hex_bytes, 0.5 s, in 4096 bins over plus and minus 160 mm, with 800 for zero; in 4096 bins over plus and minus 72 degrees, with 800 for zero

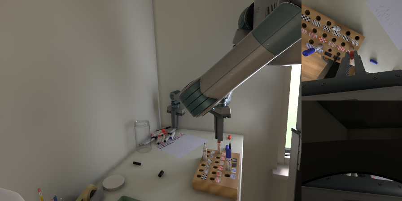R 153 507 1340, -3 99 15, 80 12 -59, 26. L 310 396 857, 0 100 0, -14 0 99, 14. Base. Camera 530, -2 21 98, 100 8 0

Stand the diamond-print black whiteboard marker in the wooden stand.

6D57FF697800800800CB7800800800800800800ED6800800800
